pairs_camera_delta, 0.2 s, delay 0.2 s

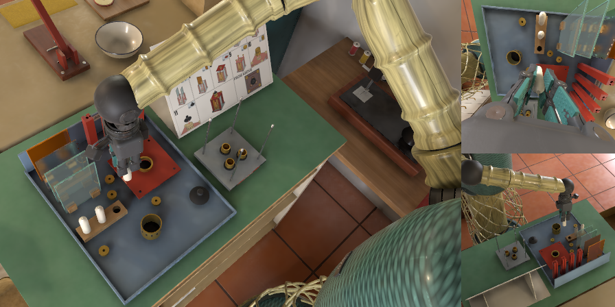R -236 21 901, -17 50 85, -50 -79 36, 16. Base. Camera 1056, 17 -51 -85

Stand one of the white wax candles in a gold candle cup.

position x=+72 y=-60 z=-11 rotation rx=-0.6 ry=+1.0 rz=+0.7 grip=-6 | base forward=+0 left=+0 turn_left=+0.0
